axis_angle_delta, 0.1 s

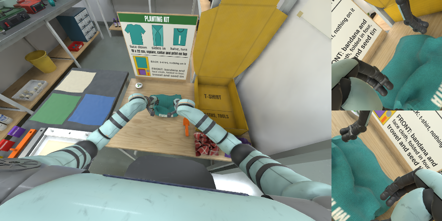R 481 -7 864, 8 2 -100, 96 25 8, 33, tips 13 17 104, 18 62 105, 4 62 105. L 482 128 867, 8 -4 -100, -93 35 -9, 32, tips 13 -17 105, 18 -62 105, 4 -61 105. Base. Head 7 55. Camera 81 9 1464, 53 7 -84, 12 -99 0

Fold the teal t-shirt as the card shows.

right position: 1.3 0.0 1.5; rotation: 0.02 0.04 -1.00 0.6; thumb: 0.0 0.0 0.0; index: 0.0 0.0 0.0; middle: 0.0 0.0 0.0
left position: 1.1 0.7 1.5; rotation: -0.01 -0.05 1.00 4.6; gripper: 3.2; thumb: 0.0 0.0 0.0; index: 0.0 0.0 0.0; middle: 0.0 -0.1 0.0
base: 0.0 0.0 0.0
